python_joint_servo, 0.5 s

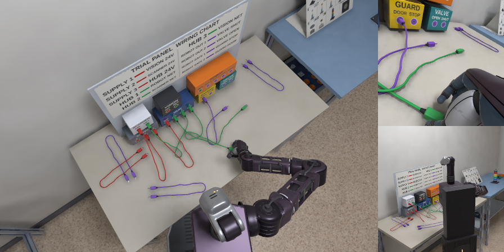R joints 56 59 -100 124 6 -63 126, 432 -164 28, 16 34 -93, 90 -43 0, 17, tips 13 19 105, 13 60 105, 5 36 62, -8 34 55, -18 33 50. Torso joints 731. Base. Camera 43 86 1322, 38 -3 -92, -10 -100 -1
arm.servo_j([0.984, 1.032, -1.741, 2.156, 0.108, -1.100, 2.194])
arm.gripper.move(0.017)
arm.move_thumb(0.013, 0.019, 0.105)
arm.move_index(0.013, 0.060, 0.105)
arm.move_middle(0.005, 0.036, 0.062)
arm.move_ring(-0.008, 0.034, 0.055)
arm.move_little(-0.018, 0.033, 0.050)
torso.move(0.731)
base.move(0.000, 0.000, 0.000)

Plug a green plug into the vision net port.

arm.servo_j([0.949, 1.000, -1.739, 2.105, 0.074, -1.083, 2.211])
arm.move_little(-0.017, 0.033, 0.050)
base.move(0.000, 0.000, -0.001)
